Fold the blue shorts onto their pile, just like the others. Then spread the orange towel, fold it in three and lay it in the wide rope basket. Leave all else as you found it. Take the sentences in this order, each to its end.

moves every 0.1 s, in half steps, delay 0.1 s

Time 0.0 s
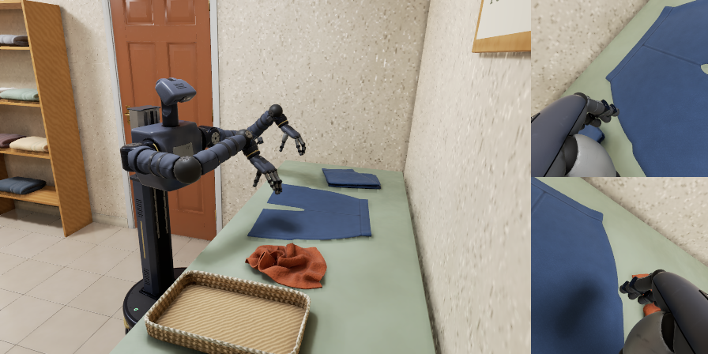C519 R499633595500600500586500450096t515488623i521606624m504606625r487607622l472604602e430600542 L530623699500600500413500550096t515512623i521394624m504394625r487393622l472396602e467622760

hold
L503498502500496500500
L510494506501490498500
L518490508499484497500
L522486510499480497500
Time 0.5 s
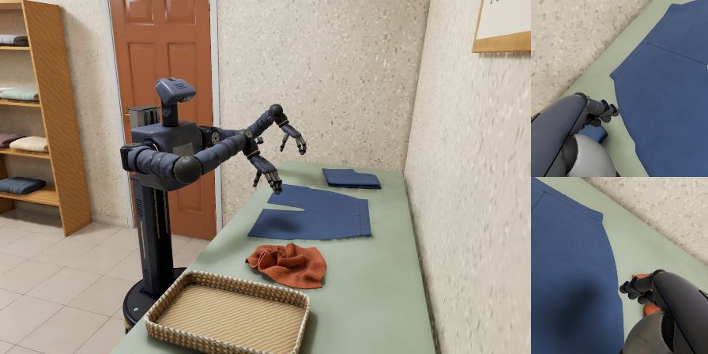C519 R499634595500600500586500450096t515488623i521606624m504606625r487607622l472604602e430600542 L531622700501600500411500546096t515512623i521394624m504394625r487393622l472396602e467621761

L525486512499478497500
L527486513500476496500
L529484514500474496500
L530482515500472496500
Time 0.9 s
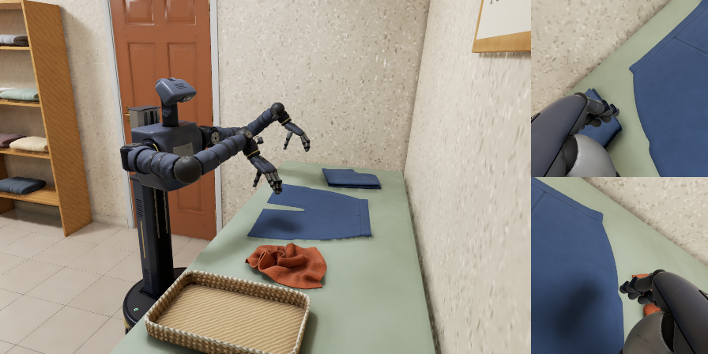C519 R499634595500600500586500450096t515488623i521606624m504606625r487607622l472604602e430600542 L537620703503600500405503530096t515512623i521394624m504394625r487393622l472396602e468616761

L532482516500470496500
L534482517500468496500
L536480518500468496500
L537480517500468496500
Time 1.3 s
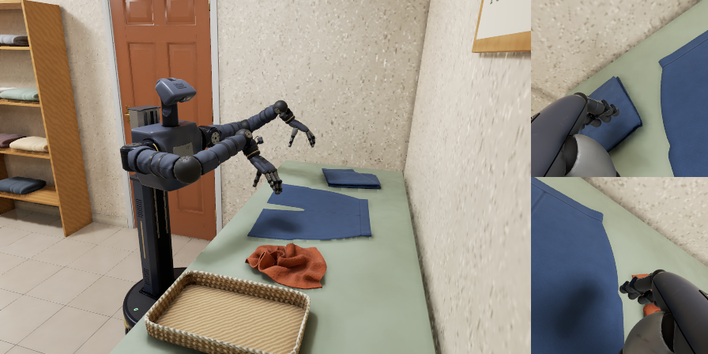C519 R499634595500600500586500450096t515488623i521606624m504606625r487607622l472604602e430600542 L544616706506600501400506508096t515512623i521394624m504394625r487393622l472396602e468606762

L537480517501468494500
L537480517501468494500
L534480517500468496500
L532482516500470496500
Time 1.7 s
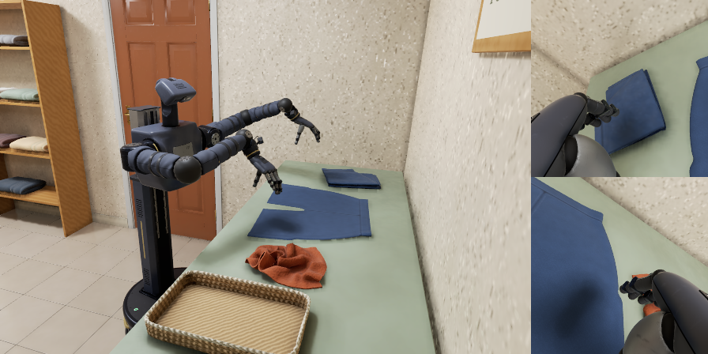C519 R499634595500600500586500450096t515488623i521606624m504606625r487607622l472604602e430600542 L552611710509600503402509484096t515512623i521394624m504394625r487393622l472396602e469591760

L530484515499472495500
L531484514500472496500
L527484513500474496500
L525486512500478496500
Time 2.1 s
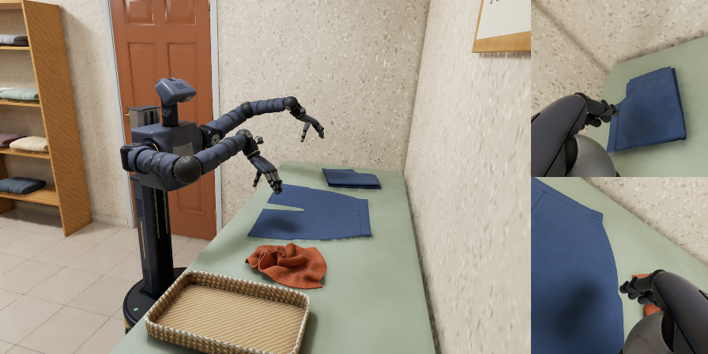C519 R499634595500600500586500450096t515488623i521606624m504606625r487607622l472604602e430600542 L559608714510599505408512464096t515512623i521394624m504394625r487393622l472396602e470580756

L522488510499480497500
L520490509501482498500
L512492507501488498500
hold
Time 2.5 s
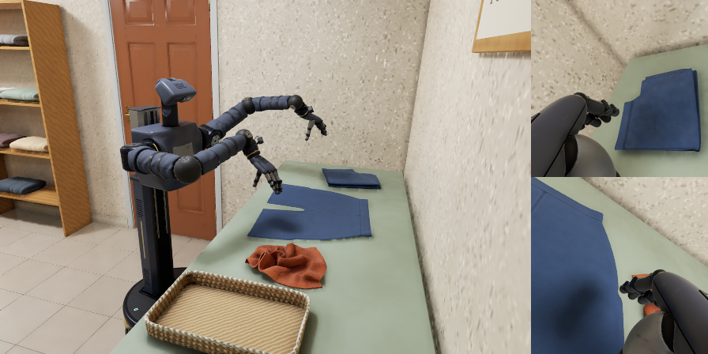C519 R499634595500600500586500450096t515488623i521606624m504606625r487607622l472604602e430600542 L564606716512599507414513451096t515512623i521394624m504394625r487393622l472396602e473573751

hold
hold
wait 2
L501500503
L499502509497498501500
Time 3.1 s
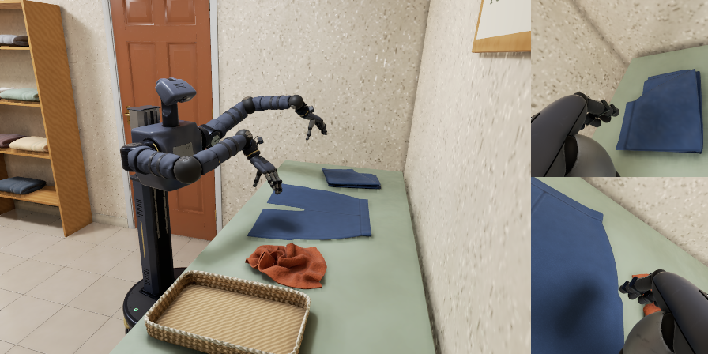C519 R499634595500600500586500450096t515488623i521606624m504606625r487607622l472604602e430600542 L564605716512599507414514450096t515512623i521394624m504394625r487393622l472396602e473572750

L498506520496496500500
L496512530495494501500
L497516537492494502500e489520519
L497520545489492503500e486520520
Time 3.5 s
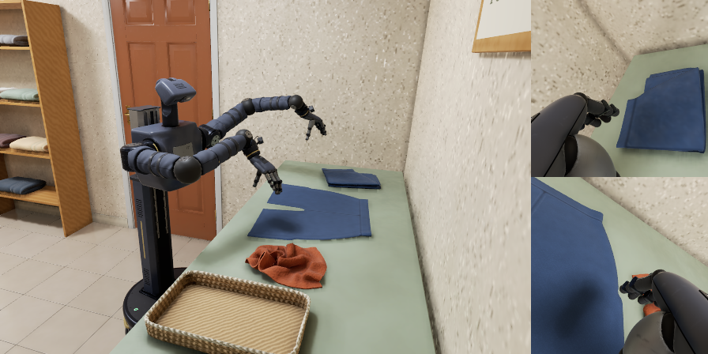C519 R499634595500600500586500450096t515488623i521606624m504606625r487607622l472604602e430600542 L564607720511599505416512448096t515512623i521394624m504394625r487393622l472396602e472575752

L495526548488492505500e484528523
L494536550485492505500e485536526
L494544547483492506500e488542525
L495554541482492508500e490548522
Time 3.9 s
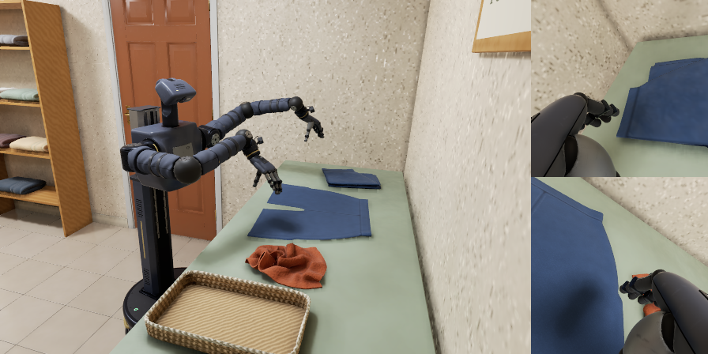C519 R499633595500600501586500450096t515488623i521606624m504606625r487607622l472604602e430600542 L563612730508600496418504442096t515512623i521394624m504394625r487393622l472396602e469581757

L497562533482494508500e494552518
L498568520479496509500e495562516
L500574504476500509500e501564510
L503580488475502511500e508568502
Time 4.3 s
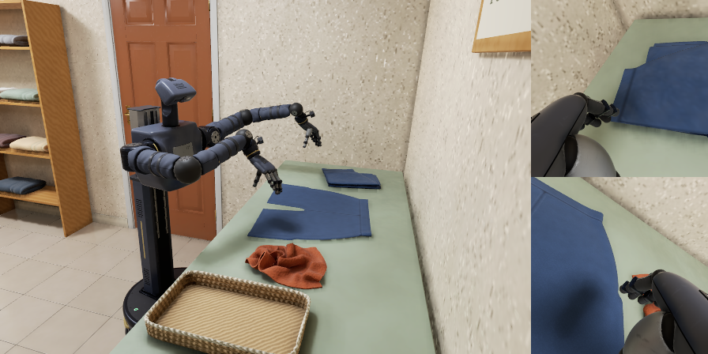C519 R499633595500600500586500450096t515488623i521606624m504606625r487607622l472604602e430599542 L562625736503598481421491439096t515512623i521394624m504394625r487393622l472396602e467593761

Re499500502 L506580469475504511500e515568495
L511578449476508509500e521568487
L515572426477514508500e530564476
L517562406477516508500e535558467
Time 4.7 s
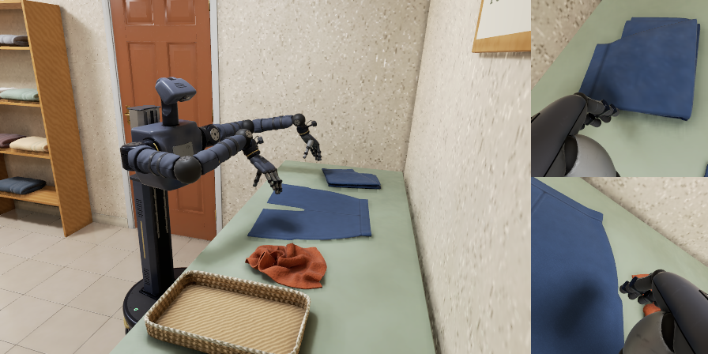C519 R499633595500600500586500450096t515488623i521606624m504606625r487607622l472604602e430600542 L563642729495593463420474445096t515512623i521394624m504394625r487393622l472396602e470607760

L519550391478520506500e543550458
L520536378482522503500e548542449
L518522365486524501500e549534443
L516508359488526500500e553520436
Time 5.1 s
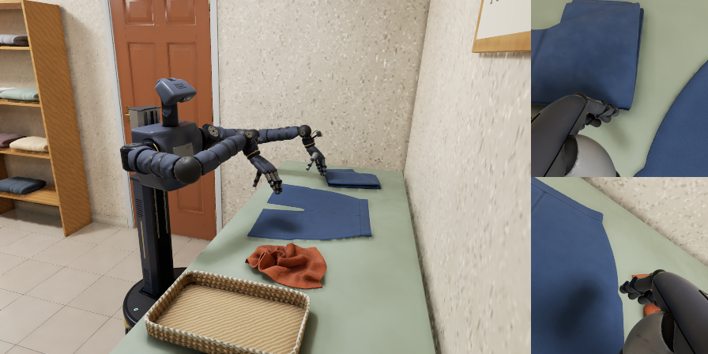C519 R499634595500600500586500450096t515488623i521606624m504606625r487607622l472604602e430600542 L566653706484586451415463462096t515512623i521394624m504394625r487393622l472396602e479619752

L513500357493530496500e552508433
L512496359499536490500e552498431
L513496365506540485500e550490425
L516494373514542480500e547482423
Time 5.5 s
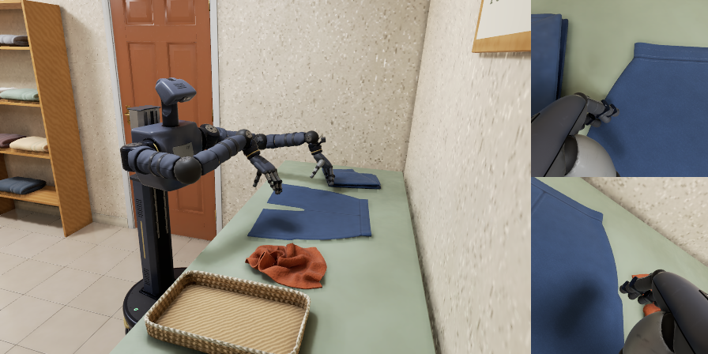C519 R499634595500600500586500450096t515488623i521606624m504606625r487607622l472604602e430600542 L569654676475584451408464484096t515512623i521394624m504394625r487393622l472396602e491621737

L514492383518540476500e541478425
L513486397521538475500e534472429
L511480409521538475500e529466434
L510474423521534475500e520462445
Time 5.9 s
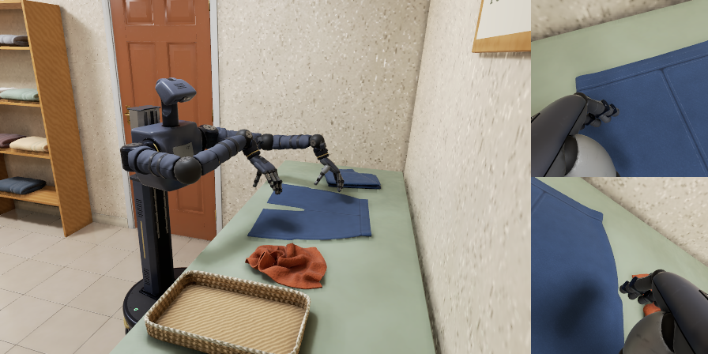C519 R499634595500600500586500450096t515488623i521606624m504606625r487607622l472604602e430600542 L573653651477593470403479510096t515512623i521394624m504394625r487393622l472396602e500616721

L509472432519530474500e518462448
L510472443518526476500e512468456
L508472454516522479500e510468462
L508476463514516483500e507470467
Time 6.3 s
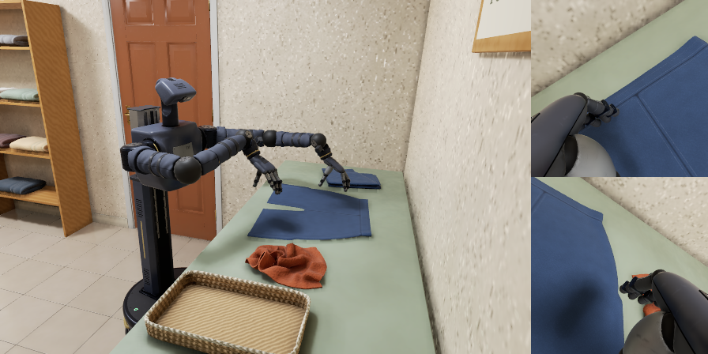C519 R499633595500600500586500450096t515488623i521606624m504606625r487607622l472604602e430600542 L576647637489599489405493530096t515512623i521394624m504394625r487393622l472396602e504609709

L506480473512512486500e502478476
R500496500 L505482480508510491500
L502490489504506493500
hold
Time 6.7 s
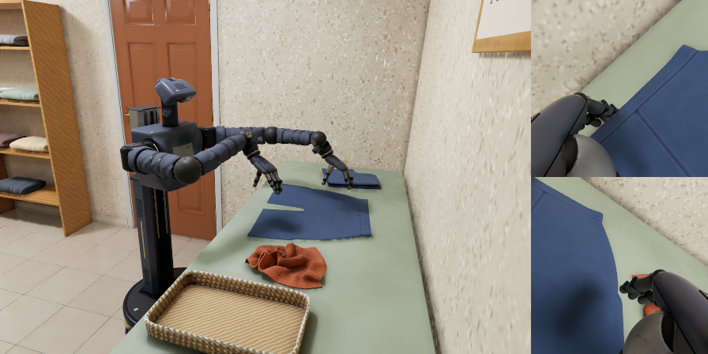C519 R499633595500600500586500450096t515488623i521606624m504606625r487607622l472604602e430600542 L578643631499600499408499540096t515512623i521394624m504394625r487393622l472396602e505603704

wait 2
L500500500
hold
R499500502
R498502508504498500500
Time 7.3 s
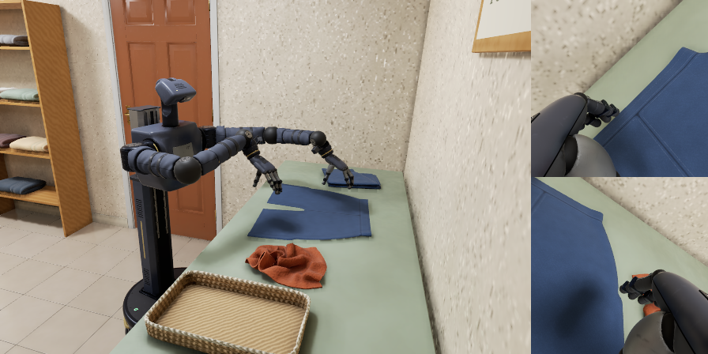C519 R499634595500600500586500450096t515488623i521606624m504606625r487607622l472604602e430600542 L578642631500600500409500541096t515512623i521394624m504394625r487393622l472396602e505603703

R497506521508494502500e500498500
R494510531514492504500e502494504
R491514543518490506500e500496500
R486516557524488507500e502498504
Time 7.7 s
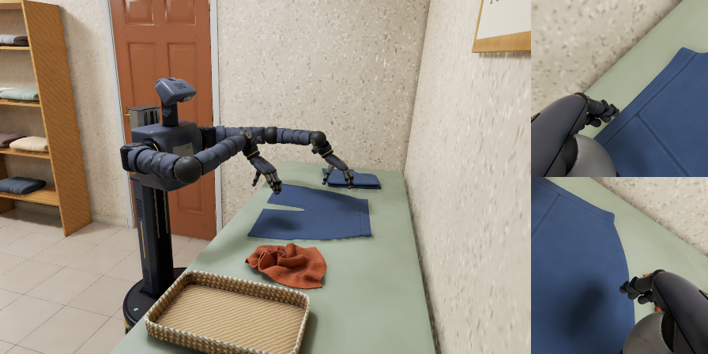C519 R498635600498600508588506454096t515488623i521606624m504606625r487607622l472604602e430600542 L578642631500600500409500541096t515512623i521394624m504394625r487393622l472396602e505603703

R481516570530488508500e502498504
R476514578535488511500e504502505
R468510588539486513500e504500505
R460506597545486514500e504504505
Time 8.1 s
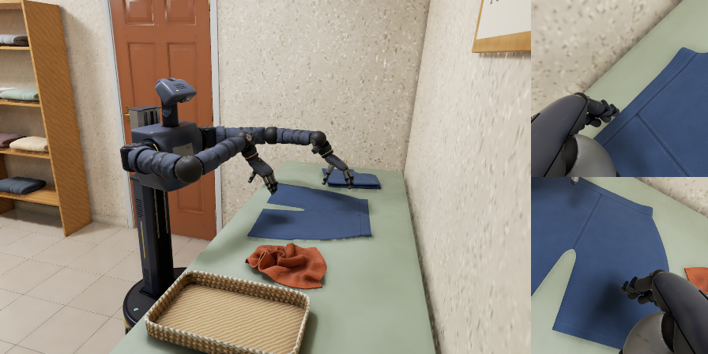C519 R493638616489595529591522465096t515488623i521606624m504606625r487607622l472604602e431599543 L578642631500600500409500541096t515512623i521394624m504394625r487393622l472396602e505603703

R452500604552488518500e502500504
R447490608556490523500e504504505
R442476609560494528500e504504505
R439464610564498533500e504504505
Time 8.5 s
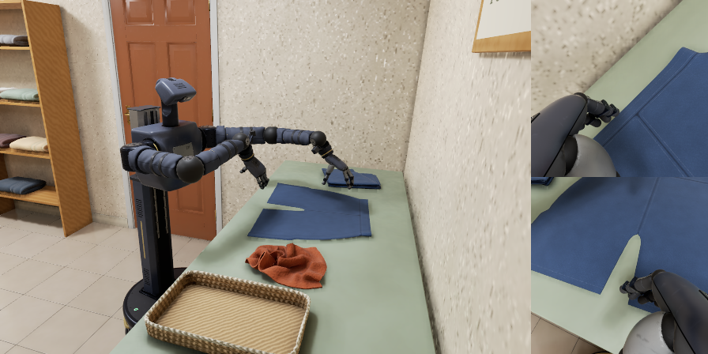C519 R482636640472575560588544485096t515488623i521606624m504606625r487607622l472604602e432600544 L578642631500600500409500541096t515512623i521394624m504394625r487393622l472396602e505603703

R439452606567502536500e505502507
R444436597569506540500e502498504
R453424586570512547500e505502507
R466416575569518552500e504504505
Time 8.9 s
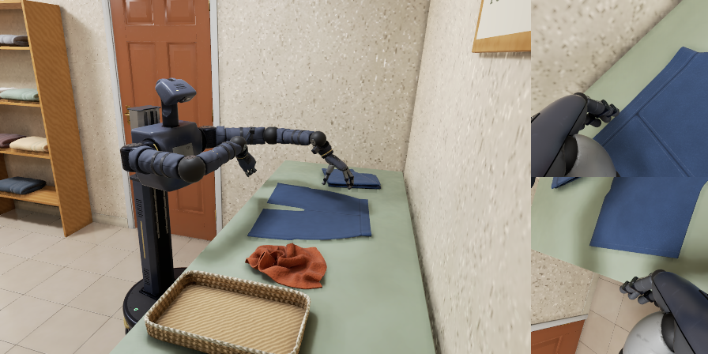C519 R469623663460528587572568512096t515488623i521606624m504606625r487607622l472604602e433600546 L578643631500600500409500541096t515512623i521394624m504394625r487393622l472396602e505604703

R484414560568524558500e504504505
R504416546565528563500e507504508
R524426530562534568500e507504511
R542442515558540575500e507504511
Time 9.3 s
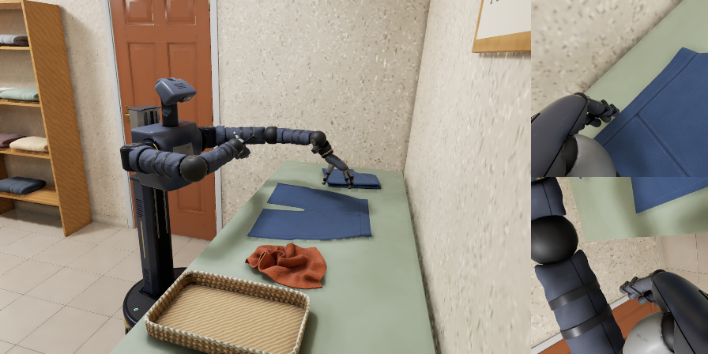C519 R468603675478468592543582538096t515488623i521606624m504606625r487607622l472604602e434600548 L578642631500600500409500541096t515512623i521394624m504394625r487393622l472396602e505603703

R560460500552544583500
R573482489546546589500
R578506485545546595500e510498515
R577528482544546599500
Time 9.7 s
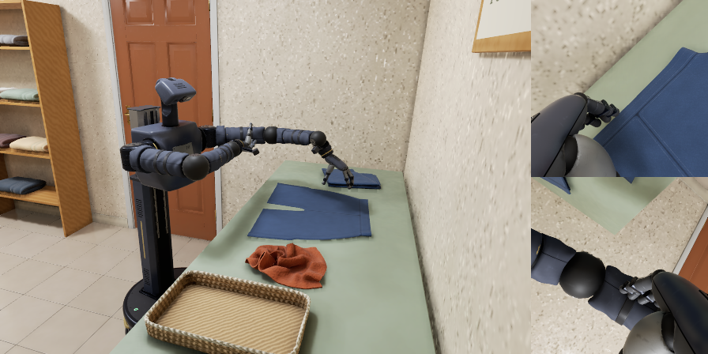C519 R483595674537442572507579561096t515488623i521606624m504606625r487607622l472604602e436599550 L578642631500600500409500541096t515512623i521394624m504394625r487393622l472396602e505603703

R570546478543546606500
R559558478544546608500e515480527
R542568483544544608500e515480530
R525568489547544603500e515486530
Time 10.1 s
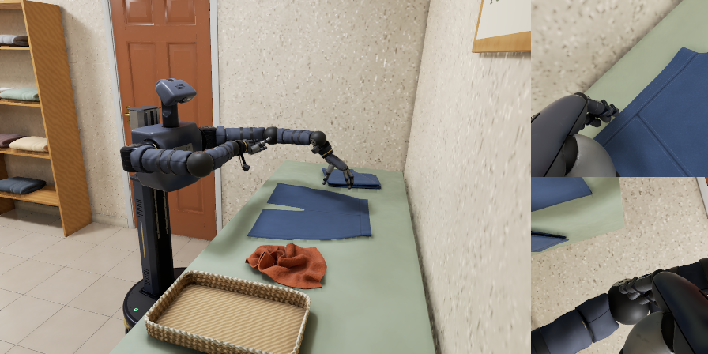C519 R500607668591477535480549585096t515488623i521606624m504606625r487607622l472604602e439598555 L578642631500600500409500541096t515512623i521394624m504394625r487393622l472396602e505604703

R513566494545544598500e514486531
R501560498543544589500e513482530
R490554501542544584500e511482529
R481546505538544578500e509480528
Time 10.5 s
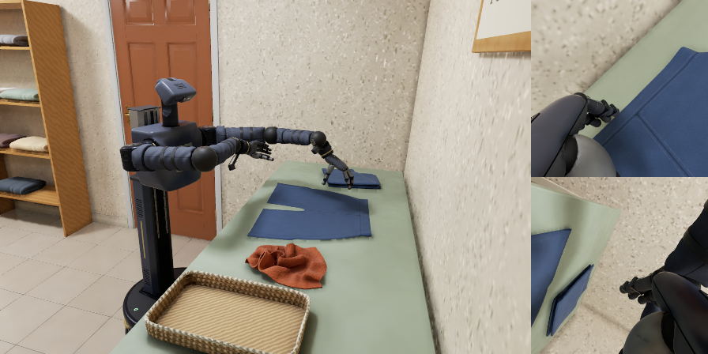C519 R502624666592538506491506599096t515488623i521606624m504606625r487607622l472604602e442595561 L578643631500600500409500541096t515512623i521394624m504394625r487393622l472396602e505603703

R475542507534544573500e509484528
R470538508531544566500e508488526
R469532510528542560500e507486525
R466528511525542556500e506488522
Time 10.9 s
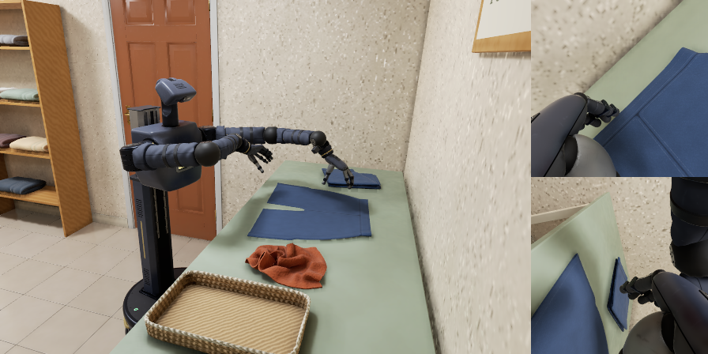C519 R495634667561579495526485595096t515488623i521606624m504606625r487607622l472604602e444592567 L578642631500600500409500541096t515512623i521394624m504394625r487393622l472396602e505603703

R466524511521540551500e506490522
R469520510518536545500e505492519
R470516508514532540500e503490518
R473512507512530535500e503492515
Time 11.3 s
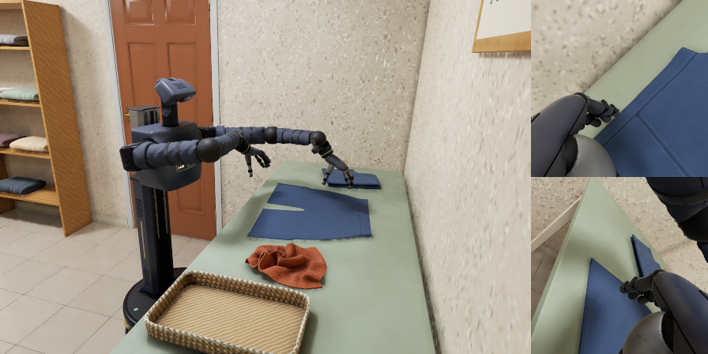C519 R487640669527596496557487581096t515488623i521606624m504606625r487607622l472604602e445590572 L578642631500600500409500541096t515512623i521394624m504394625r487393622l472396602e505603703

R475508507509528528500e502492513
R480508507507522525500e503498511
R483506506505518519500e503500511
R486504504504514514500e501500505
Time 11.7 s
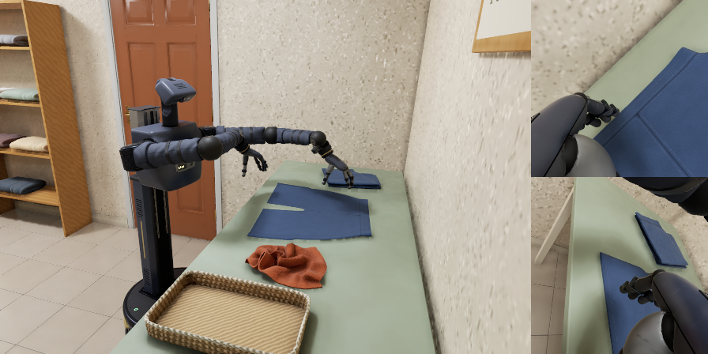C519 R481642671506600499573496569096t515488623i521606624m504606625r487607622l472604602e445588575 L578642631500600500409500541096t515512623i521394624m504394625r487393622l472396602e505603703

R492502502501508510500e500494504
hold
hold
R498500499500500500500
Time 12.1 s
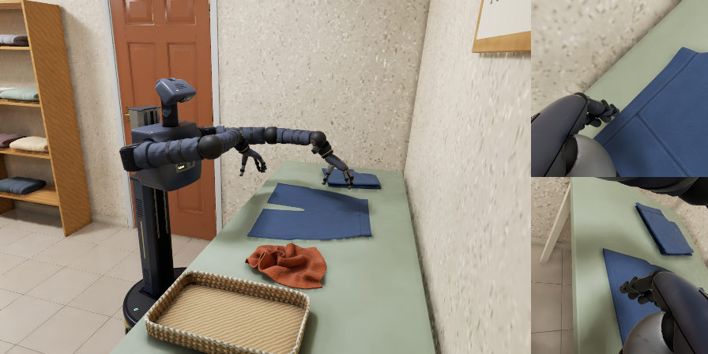C519 R479643671500600500576500564096t515488623i521606624m504606625r487607622l472604602e445588576 L578642631500600500409500541096t515512623i521394624m504394625r487393622l472396602e505603703

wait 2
B500500501
B500500506
B500500514
B500500523
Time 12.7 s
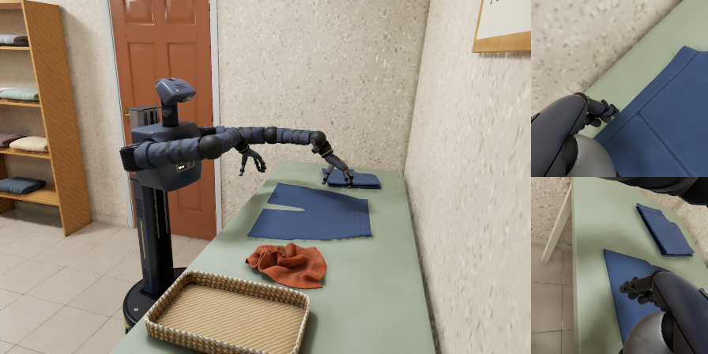C519 R479643672500600500576500565096t515488623i521606624m504606625r487607622l472604602e446588576 L578642633500600500408500540096t515512623i521394624m504394625r487393622l472396602e505603704

R500500504 L500500504 B500500531
B500500539
B500500546
L501498503 B500500552
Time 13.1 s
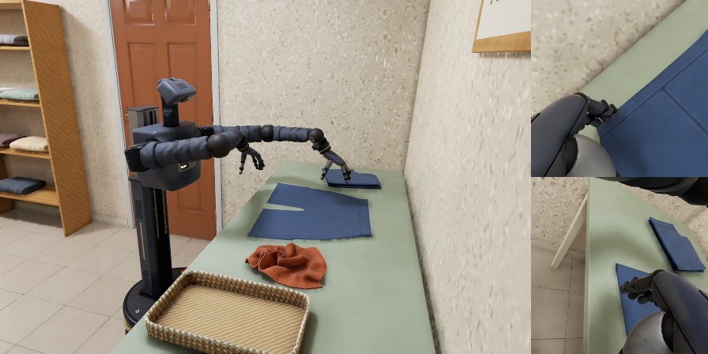C519 R477643682500600500569500572096t515488623i521606624m504606625r487607622l472604602e452588582 L579643653500600500405500530096t515512623i521394624m504394625r487393622l472396602e500603715

B500500558
B500500563
B500500568
R499498502 L497500501 B500500573
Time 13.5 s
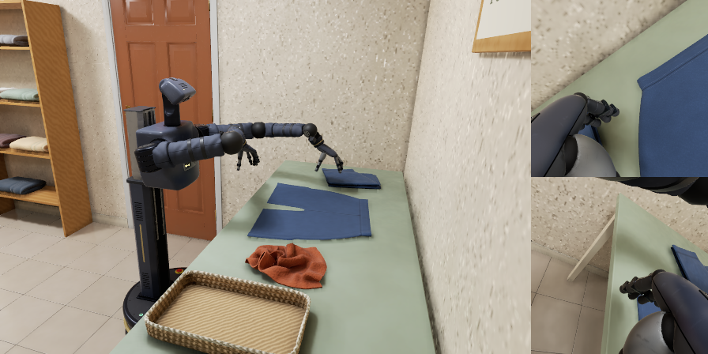C519 R470643699500600500555500583096t515488623i521606624m504606625r487607622l472604602e463588596 L576642688500600500401500513096t515512623i521394624m504394625r487393622l472396602e488603734

B500500577
L499500502 B500500580
B500500583
R498500499 B500500585
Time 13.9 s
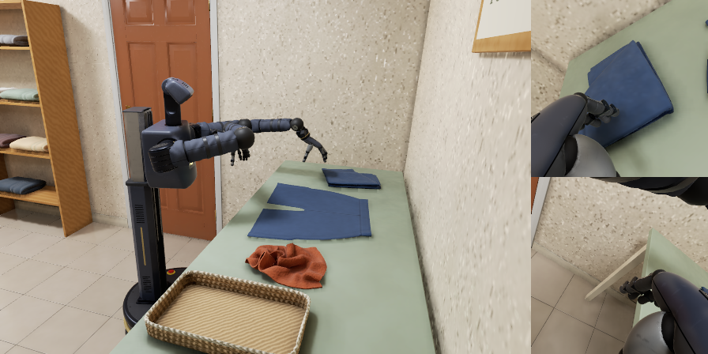C519 R457642718500600500535500594096t515488623i521606624m504606625r487607622l472604602e474588616 L563643732500600500401500490096t515512623i521394624m504394625r487393622l472396602e466603756

L498498499 B500500585
B500500585
B500500584
B500500583
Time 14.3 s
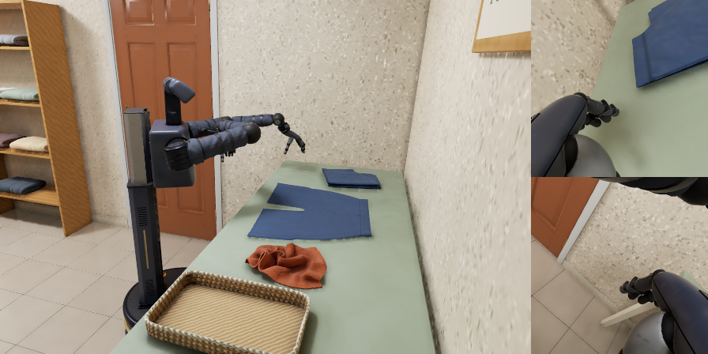C519 R438642736500600500510500600096t515488623i521606624m504606625r487607622l472604602e480588641 L537642776500600500406500465096t515512623i521394624m504394625r487393622l472396602e438603775

B500500581
B500500578
B500500574
B500500569
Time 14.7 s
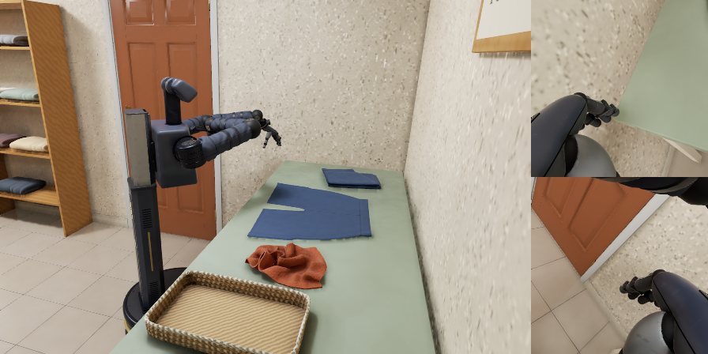C519 R417642747500600500486500599096t515488623i521606624m504606625r487607622l472604602e480588665 L503642809500600500417500444096t515512623i521394624m504394625r487393622l472396602e407603785

B500500564
L501500498 B500500558
B500500552
L504500498 B500500546
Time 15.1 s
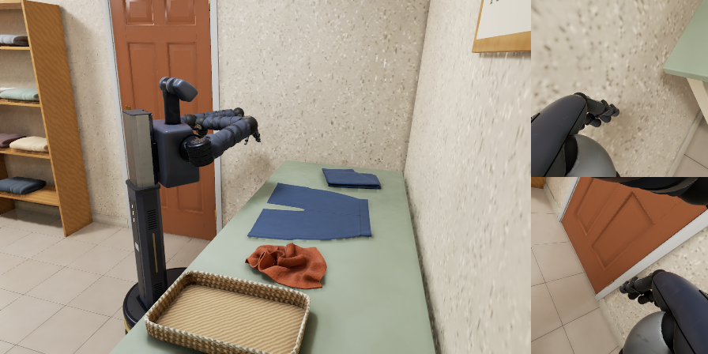C519 R398642752500600500468500595096t515488623i521606624m504606625r487607622l472604602e475588684 L472642829501600500429500430096t515512623i521394624m504394625r487393622l472396602e381603788

B500500539
R503500499 B500500531
B500500523
B500500516
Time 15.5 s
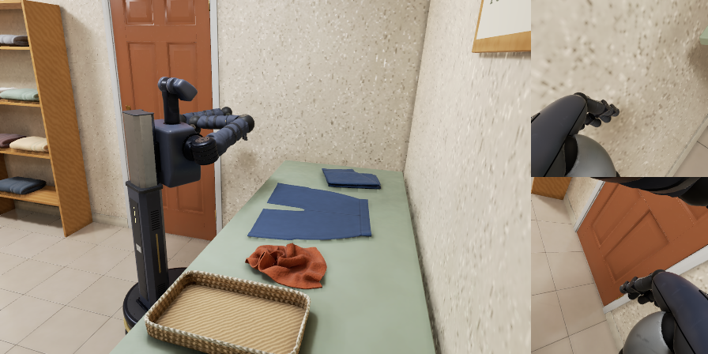C519 R388642754500600500458500591096t515488623i521606624m504606625r487607622l472604602e471588695 L452642838501600500437500422096t515512623i521394624m504394625r487393622l472396602e365603787

R503500499 L504498498 B500500508
B505500502
B514500499
B519500499
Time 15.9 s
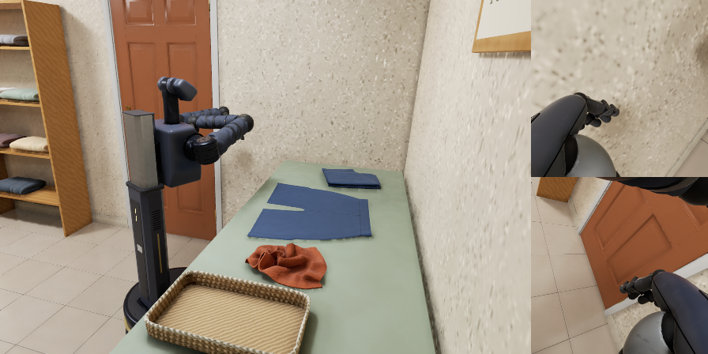C519 R386642754501600500456500590096t515488623i521606624m504606625r487607622l472604602e470588698 L449642840501600500439501421096t515512623i521394624m504394625r487393622l472396602e361603787

B515500499
hold
hold
B501500500
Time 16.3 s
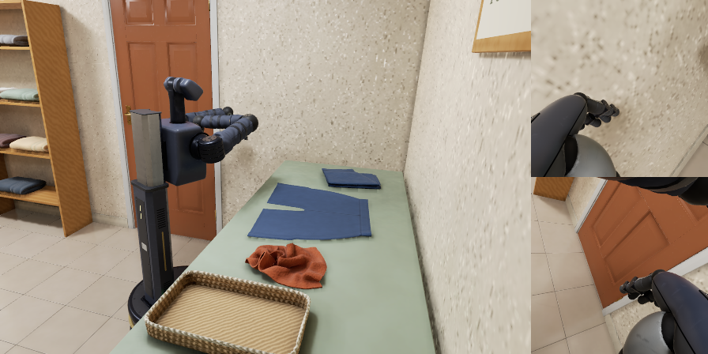C519 R391643759500600499456501590096t515488623i521606624m504606625r487607622l472604602e475588702 L454643845500600500438500421096t515512623i521394624m504394625r487393622l472396602e366603791

B503500500
B504500500
B505500500
B506500500
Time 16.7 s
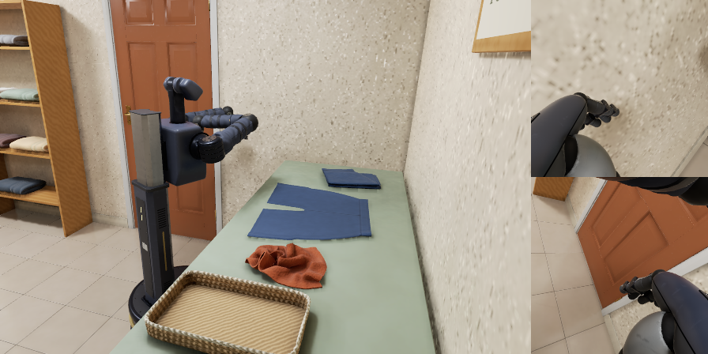C519 R392643760500600500456500590096t515488623i521606624m504606625r487607622l472604602e475588703 L455643845500600500438500421096t515512623i521394624m504394625r487393622l472396602e366603792

B507500500
B508500500
L502502501 B509500500
B509500500
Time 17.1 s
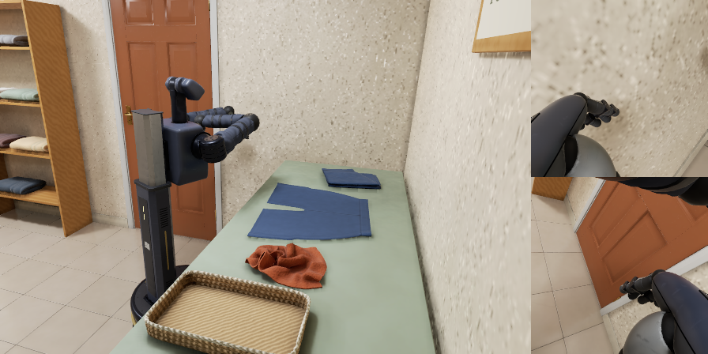C519 R393642761500600500456500590096t515488623i521606624m504606625r487607622l472604602e477588705 L457642847500600500438500421096t515512623i521394624m504394625r487393622l472396602e368603794

B510500500
R499498497 B510500500
B510500500
B511500500
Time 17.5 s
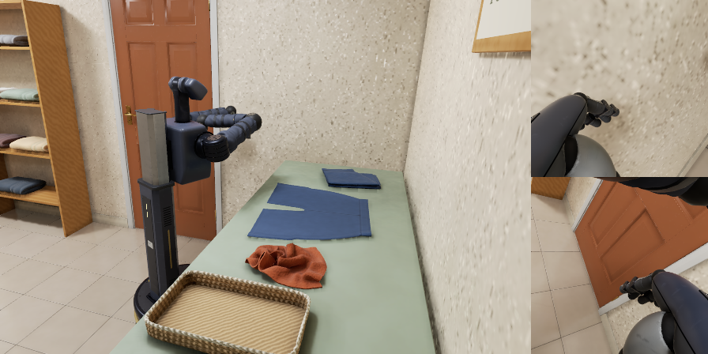C519 R396642764500600500456500590096t515488623i521606624m504606625r487607622l472604602e480588708 L460642850500600500438500421096t515512623i521394624m504394625r487393622l472396602e371603797

B511500500
B511500499
B511500499
B511500500
